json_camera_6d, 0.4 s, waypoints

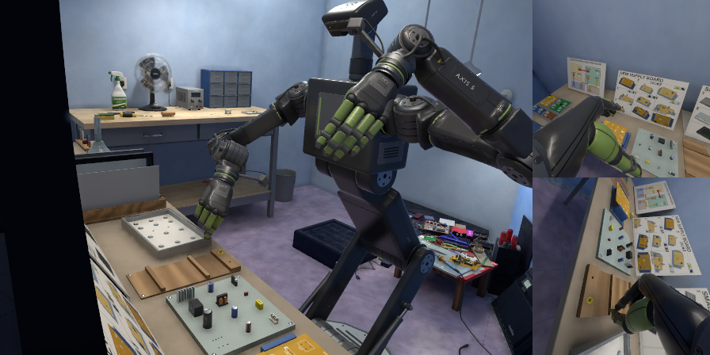R -152 145 1030, -45 86 23, 8 29 -95, 0, tips 16 34 125, 17 51 126, 7 45 65, -10 42 57, -22 41 52. L 108 -69 692, -57 73 37, 25 -27 93, 96, tips 15 12 123, 21 -106 124, 4 -106 125, -13 -107 122, -28 -104 102. Base. Camera 513, 5 -96 -29
{"right": {"position": [-0.152, 0.145, 1.030], "rotation": [0.891, 0.407, 0.199, 0.078, 0.295, -0.952], "gripper": 0.000, "thumb": [0.016, 0.034, 0.125], "index": [0.017, 0.051, 0.126], "middle": [0.007, 0.045, 0.065], "ring": [-0.010, 0.042, 0.057], "little": [-0.022, 0.041, 0.052]}, "left": {"position": [0.108, -0.069, 0.692], "rotation": [-0.779, -0.626, 0.031, 0.255, -0.271, 0.928], "gripper": 0.096, "thumb": [0.015, 0.012, 0.123], "index": [0.021, -0.106, 0.124], "middle": [0.004, -0.106, 0.125], "ring": [-0.013, -0.107, 0.122], "little": [-0.028, -0.104, 0.102]}, "base": [0.000, 0.000, 0.000]}

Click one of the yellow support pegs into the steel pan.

{"right": {"position": [-0.102, 0.167, 0.998], "rotation": [0.831, 0.556, 0.006, -0.148, 0.231, -0.962], "gripper": 0.000, "thumb": [0.018, 0.044, 0.122], "index": [0.018, 0.049, 0.123], "middle": [0.007, 0.045, 0.065], "ring": [-0.010, 0.042, 0.057], "little": [-0.021, 0.040, 0.053]}, "left": {"position": [0.108, -0.069, 0.692], "rotation": [-0.779, -0.627, 0.031, 0.255, -0.270, 0.929], "gripper": 0.096, "thumb": [0.015, 0.012, 0.123], "index": [0.021, -0.106, 0.124], "middle": [0.004, -0.106, 0.125], "ring": [-0.013, -0.107, 0.122], "little": [-0.028, -0.104, 0.102]}, "base": [0.000, 0.000, 0.000]}
